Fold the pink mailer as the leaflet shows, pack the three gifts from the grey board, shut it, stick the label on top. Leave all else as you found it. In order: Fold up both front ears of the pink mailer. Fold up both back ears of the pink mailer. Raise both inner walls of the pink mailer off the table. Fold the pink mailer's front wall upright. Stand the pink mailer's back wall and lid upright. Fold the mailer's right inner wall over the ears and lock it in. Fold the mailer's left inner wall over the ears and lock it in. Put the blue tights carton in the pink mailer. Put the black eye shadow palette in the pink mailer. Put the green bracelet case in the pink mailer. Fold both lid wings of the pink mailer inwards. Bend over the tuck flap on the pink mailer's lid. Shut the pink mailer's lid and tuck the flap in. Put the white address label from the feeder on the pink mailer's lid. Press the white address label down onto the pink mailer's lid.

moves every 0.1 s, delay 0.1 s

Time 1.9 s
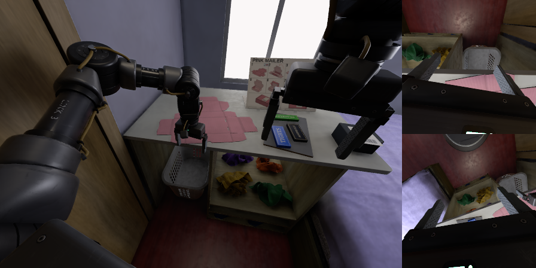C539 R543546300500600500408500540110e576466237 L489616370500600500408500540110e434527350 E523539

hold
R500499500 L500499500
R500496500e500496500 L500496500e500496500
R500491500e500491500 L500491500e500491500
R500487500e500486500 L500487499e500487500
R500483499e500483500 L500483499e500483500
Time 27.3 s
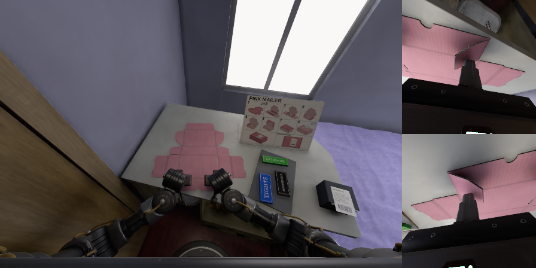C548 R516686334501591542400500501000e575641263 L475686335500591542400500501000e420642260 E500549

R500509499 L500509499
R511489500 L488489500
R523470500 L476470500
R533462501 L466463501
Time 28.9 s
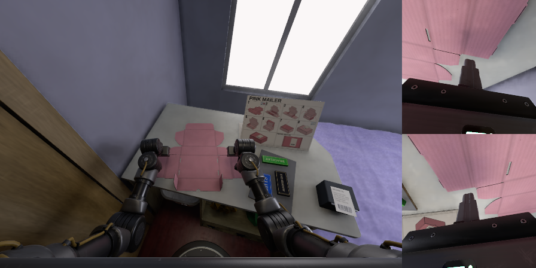C548 R547683373500591542400500501000e558637274 L445683374501591542400500501000e440637274 E500549

R501525523 L500525523
R499519509 L501520509
R498511503 L502511503
hold
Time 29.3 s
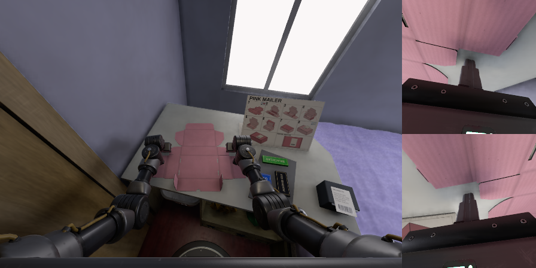C549 R548692384500591542400500501000e556631284 L445692384500591542400500501000e442632284 E500549

R498503500
hold
hold
R493502501500501500500 L510503504
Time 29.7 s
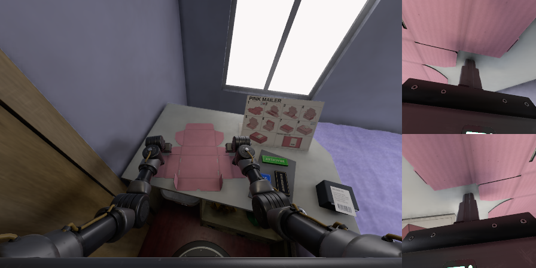C548 R548693385501591543400500501000e556631285 L445693385500591542400500501000e442632286 E500549

R487501502 L516502507500501500500
R486501502 L518502507
R492501502 L510502505500501499500
R496499501 L505500502
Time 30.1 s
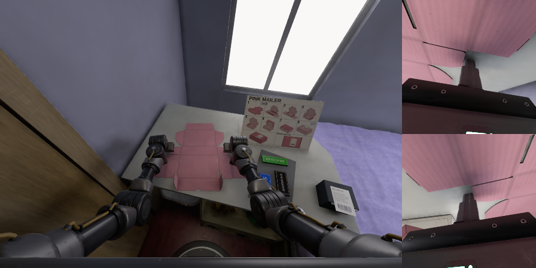C548 R544692385501591543400500502000e554631286 L449692387500591542400499501000e443630288 E500549

R496496501 L505497501
R496491501500500501500 L506491501
R495486500 L507486500
R492481500 L509481500
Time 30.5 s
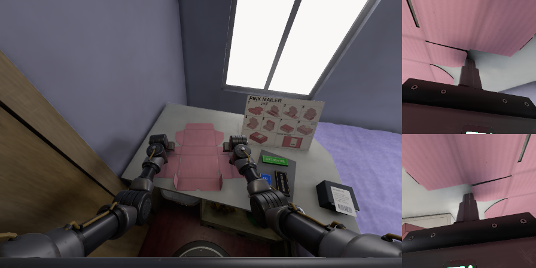C548 R544691384502591542400501502000e554631285 L449691387500591542400499501000e444630287 E500549

R489479500 L511479499
R486480500 L513479500
R488485500 L512485500
R500497500 L500497500
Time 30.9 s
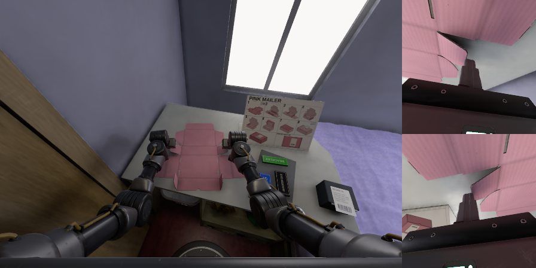C548 R542683385502590543400501503000e554631286 L452683387500591542400499502000e444630287 E500549

R514509500 L486509500
R524516500 L475517500
R525517500 L475517501
R515519500 L486518500
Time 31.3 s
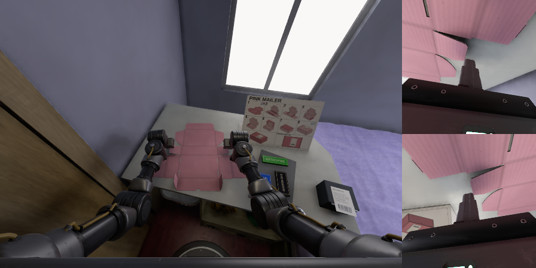C548 R545685385501591542400500502000e555631285 L448685387501591542400500502000e443631286 E500549

R502519500 L499519500
R486513500 L514513499
R479505500 L521505500
R481496500 L519496500
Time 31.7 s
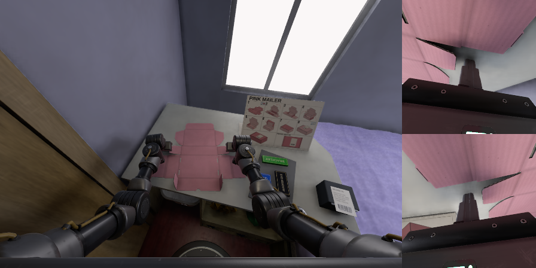C548 R547692385501591542400500502000e555631285 L446692387501591542400500502000e442630287 E500549

R488490500 L511490500
R486484500 L513484499
R482480500 L518481499
R476480500 L524481499
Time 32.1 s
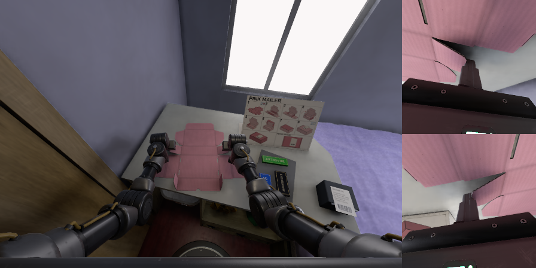C548 R542688385502590543400500503000e553630286 L451688387501591542400500502000e444630287 E500549

R471484500 L528484500
R469488501 L531488500
R470491502 L530491501
R471493501 L529493500
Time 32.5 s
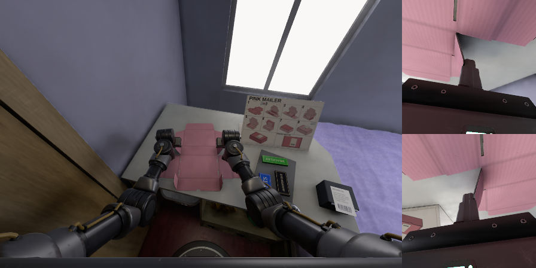C548 R532681385501591542400500502000e550629287 L461681387501591542400500502000e448629288 E500549

R470499499 L529499499e517493504
R472508500 L528509499
R475518500 L526518499
R483524500 L518523500
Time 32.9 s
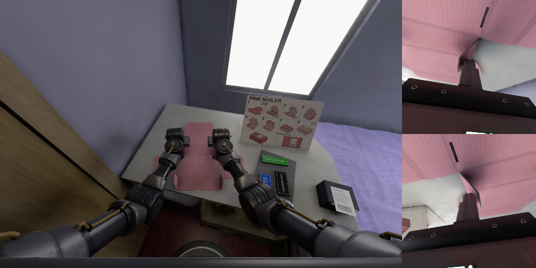C548 R521681385501590543400500502000e544626289 L472681387501591542400500502000e454627289 E500549

R489523500 L510523500
R495518500 L505518500e499498503
R500509500 L500509499e494501502
R511488500 L488488500
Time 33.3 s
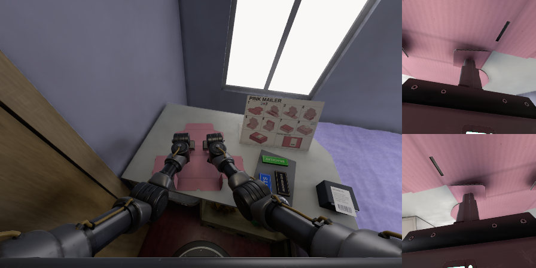C548 R516690385501591542400500502000e540624291 L478690386501591542400500502000e457625290 E500549

R524469499 L476469500
R534462499 L466462500
R538468497 L463468498
R539481487 L461481488
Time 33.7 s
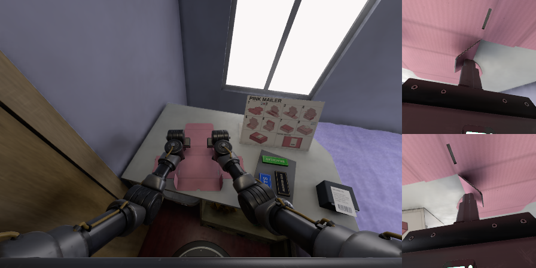C548 R523681385501590543400500502000e546627288 L470681386501591542400500502000e451628288 E500549

R537493475500500501500 L463494476500500499500
R535501465500500502500 L464501466500500498500
R533503463500500503540 L466503464500500497540
R532507461500500502540 L468507462500500498540
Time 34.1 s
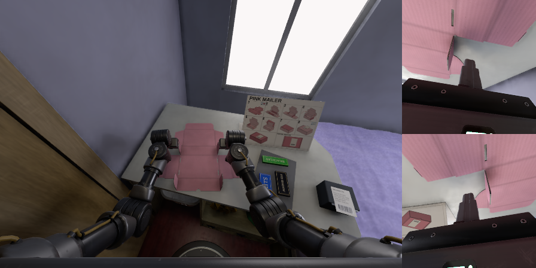C549 R538676377499590543400498502000e555635278 L455677378503591542400502502000e443635279 E500549

R529512462500500502540 L470512463500500498540
R524520464499500502540 L474519465499500498540
R520525469499500502540 L478525469499500498540
R514528479500500502538 L486529479500500498538
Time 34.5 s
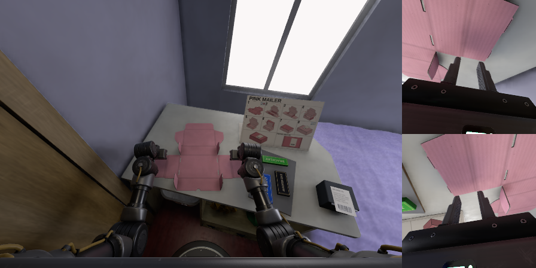C548 R549681362496590543400495502042e557641262 L443681364506591542400505502042e442641264 E500549

R508527490500501502500 L492528490500499498500
R502522497 L498521497
R499514500 L500513500
R499506500 L502506500
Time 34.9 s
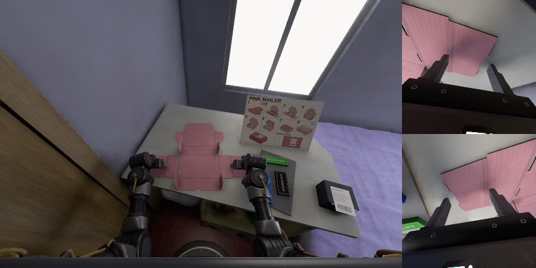C548 R553691356494590542400492502080e553643256 L439691359508590542400508502080e446642259 E500549

hold
hold
R493501501500499501500 L508502500
R487501502 L514501500
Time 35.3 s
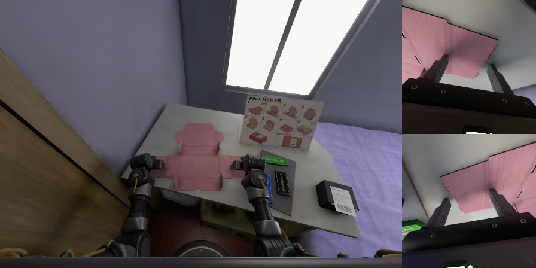C548 R553692357495590543400493502080e553643256 L439692359507590542400507502080e446642259 E500549

R485501503 L515501500
R490500502 L509501501
R493499502 L506499501
R494497502 L505497501
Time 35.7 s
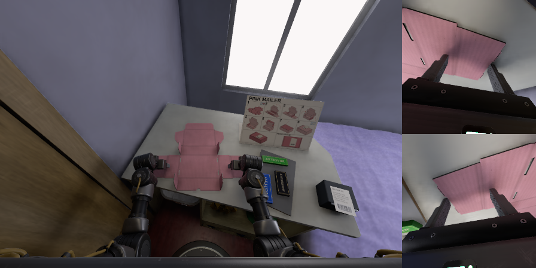C548 R550692357495590543400493502082e553643256 L442692359506590542400507501082e446642258 E500549

R494493501 L506493500
R493489500 L507489500
R491484500 L509484500
R489481500 L511481500
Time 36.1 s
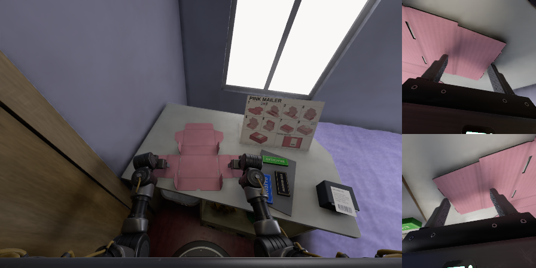C548 R550690357495590543400493502082e554643256 L443690358506591542400506501082e445642258 E500549

R486478500 L514479501
R484480500 L516480501
R482483501 L518483501
R484488501 L516488501
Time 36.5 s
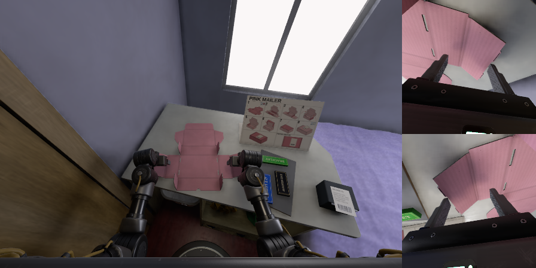C548 R547682357495590543400494502082e557643257 L445682358506591542400506501082e442643259 E500549

R498501501 L501501501
R514514501 L485514501
R525521501 L475522501500500498500
R526521500 L475522500
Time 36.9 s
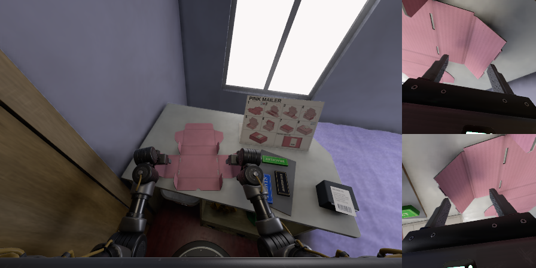C548 R547681357495590543400493502080e556643257 L445681359507591542400507502080e443642259 E500549

R516521499 L485521499
R502520499500500500500 L498520499
R489514500 L511513500
R482505501 L518505501
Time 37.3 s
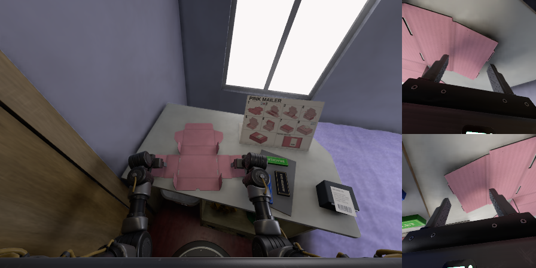C548 R553690357493590542400492501080e552643256 L439690358508590542400508501080e447642259 E500549

R484496500 L515496500
R489490500 L511491499
R485485500 L515485499
R480482500 L520482500
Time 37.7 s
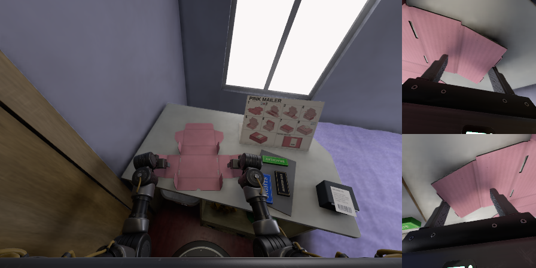C548 R549689357495590543400493502083e553643256 L443689359506590542400507500083e446642258 E500549

R474482500 L526483500
R470485500 L530485500499501497507
R469484501499499505500 L530483500499500495500
R470479501500500506481 L529479501500500494490
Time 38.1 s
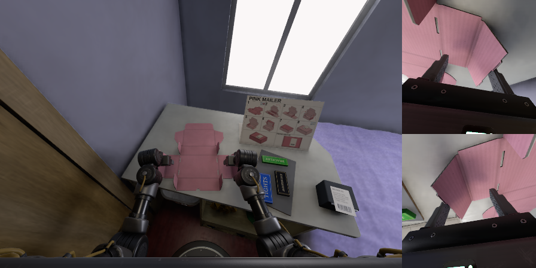C548 R541682357495590543400494502081e556642259 L451682359507590542400507501081e443642259 E500549

R472472500500500505500 L527472500500501496482
R474469499500500502464 L526469500500501498464
R471474500 L529473500
R467482501500500501479 L533482500500500499474
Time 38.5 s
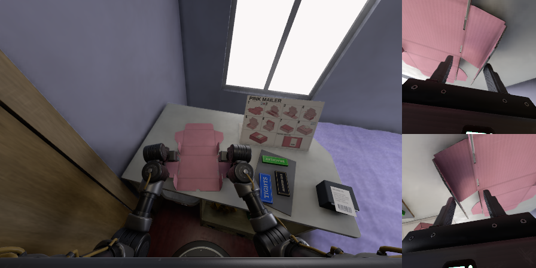C548 R531672357490590543401489502051e555641262 L462672358511590542401512502056e444642262 E500549

R466494501 L534494500
R466502500500500501486 L533502500500500500485
R471510500 L528510500
R478514500500500500490 L522514500500500500490
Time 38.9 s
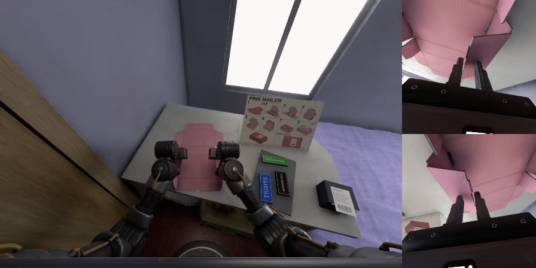C548 R518668357490590543401488502020e555639268 L474668358511590542401512501020e442640267 E500549

R488515500 L513515500
R494510500 L507510500
R498505500 L502505500
hold
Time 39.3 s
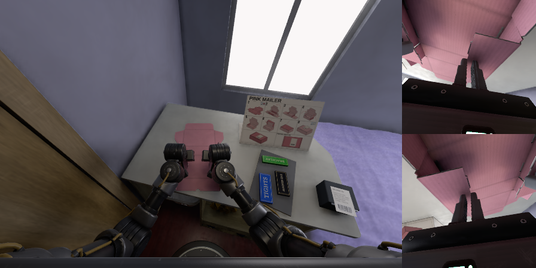C548 R512672357490590543401488502010e552639269 L481672358511590542401512501010e444640267 E500549

hold
hold
R506493500500492498500 L496494500500506503500
R511485500501484496500 L492488500500513507500
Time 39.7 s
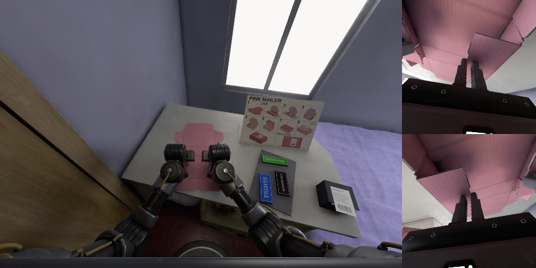C548 R511673358490590543401488502010e552639268 L481673358511590542401512501010e444640267 E500549

R514480499502480495500 L489483500501517510500
R513480498503480495500 L489483501501517510500
R513481496504480494500 L489483501501517509500
R513482493504480493540 L490483502500517509540
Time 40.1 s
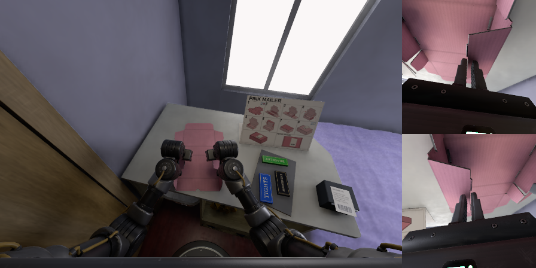C548 R516666357485590542403494478010e552640266 L477667358509591541402500521010e439639269 E500549

R512484488504481493540 L491484503500517509540
R511487485504481493540 L493486505500516509540
R509493481505481492540 L499495506500517509540
R507498478505482491540 L506505507499517508540
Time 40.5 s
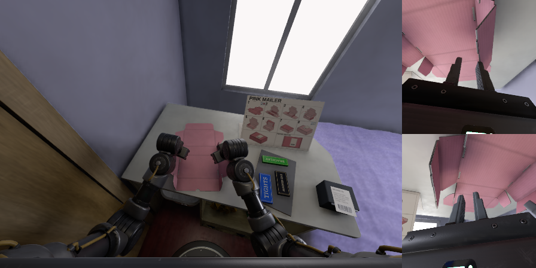C548 R521660353482589543412505453025e552641261 L473661359507592539410489543037e438638272 E500549

R505503477505483490540 L509514507499517508540
R504505477505483489540 L509517506499517508534
R502507478505483489527 L507518504499518508500
R502510478505483489500 L505519503498518507500
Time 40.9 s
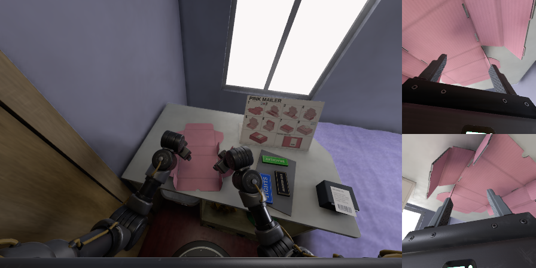C548 R523660344484588545428520434078e558644254 L476665362505593537425480563095e440637275 E500549

R501512479504483488500 L504519502498518507500
R502515481504484487500 L503519501498517507500
R502517486503485487500 L502519501497517506500
R502521489502485487500 L501520501496518506500
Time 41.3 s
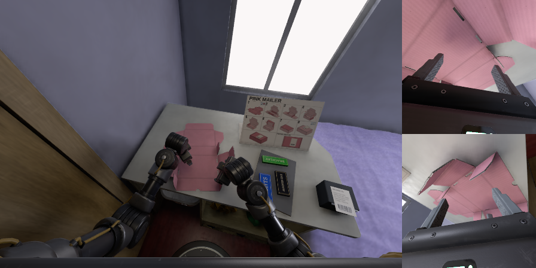C548 R524664336488588547450536421091e572644250 L478672363505594533445475579100e442636276 E500549

R501523493500485486500 L501520501495518505500
R501524496498485486500 L500519500495518505500
R500524498494485486500 L500519500494517504500
R500523498491486488500 L499519500492516503500
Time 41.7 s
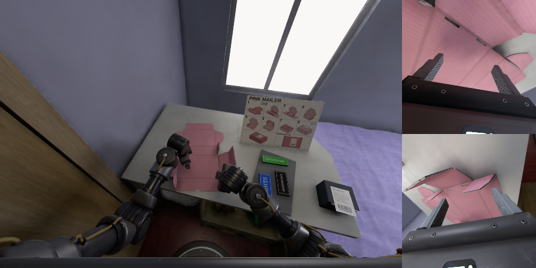C548 R524673332496589546475544414091e583641256 L478680363505596526468477592100e444635278 E500549

R499520499488488491500 L500517500491516502500
R500518499486489494500 L500514500489515501500
R500514499490493497500 L500511500488514499500
R500510499495497499500 L500507500487512497500
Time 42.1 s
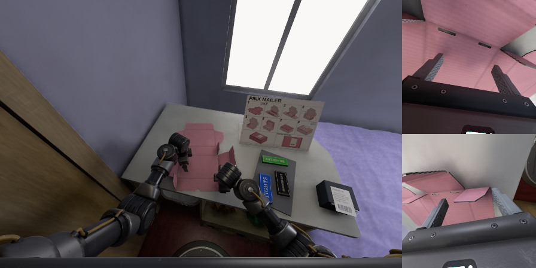C548 R524682332501595532496532405091e570643254 L478688363506599513490488599100e448632284 E500549

R501505500499500500500 L500504500491508498500
R501502500
L500500499
hold
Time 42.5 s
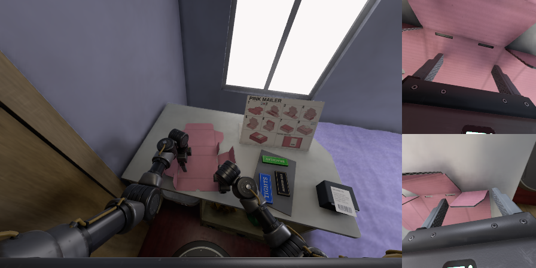C548 R524684332500596527499527404091e567644254 L478690363509600499502500600100e450627290 E500549

hold
hold
R498500502 L499508500
R497501504500501500500 L498515499
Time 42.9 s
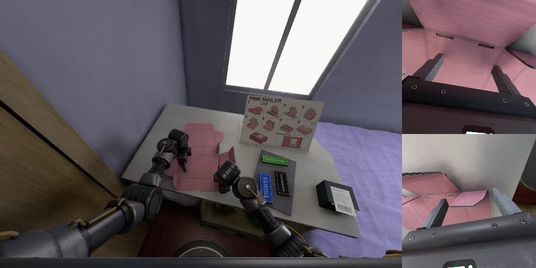C548 R525684332501596528498528404091e567644254 L478690363509600500502500600100e451627290 E500549

R497501506 L498520498
R499499507 L499518498
R500495508 L499519497
R500491510
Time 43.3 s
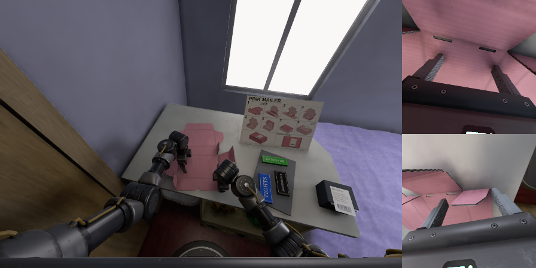C548 R524684335501596528498528404091e567643257 L478693364509600500502500600099e449626293 E500549

R499485515
R499480519
R500479527
R500481534
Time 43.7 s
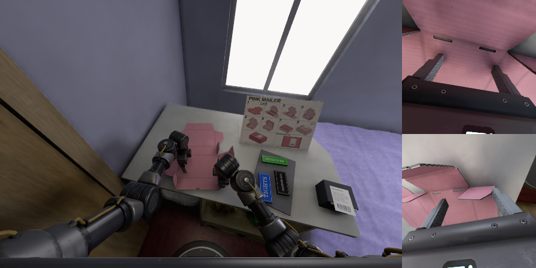C548 R524679339501596527498527404092e562643260 L477693364508600500502500600099e449626293 E500549

R500488538
R500494538
R500500529
R500503516501500499500
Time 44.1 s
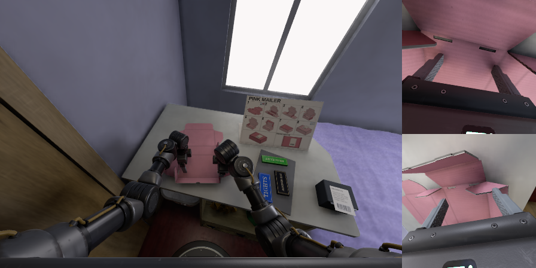C548 R524672350501596526498526404091e557640270 L477693365508600500501500600099e449626294 E500549

R498502490501500494500
R495501468501500490500
R489504464502500491500
R485508472
